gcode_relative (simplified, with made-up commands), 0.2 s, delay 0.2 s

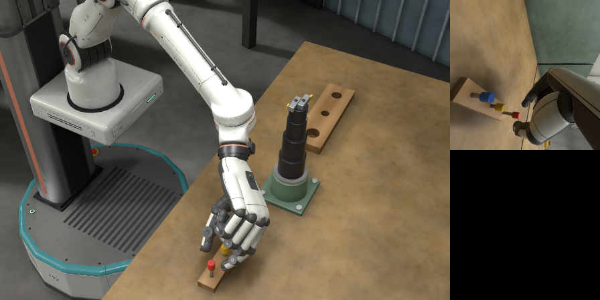R 710 -396 83, -22 -68 -69, 95 -31 0, 21, tips 21 36 177, 22 96 178, 9 62 106, -14 57 94, -30 56 85. Base. Camera 1048 -981 1043, -34 62 -70, 88 48 0

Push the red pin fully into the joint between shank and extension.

G91 G1 X-1.0 Y-3.0 Z-5.8 A0.0 B0.0 C0.0 S9.4
M100 (thumb) 0.0 10.3 -0.2
M100 (index) 0.4 -9.5 0.0
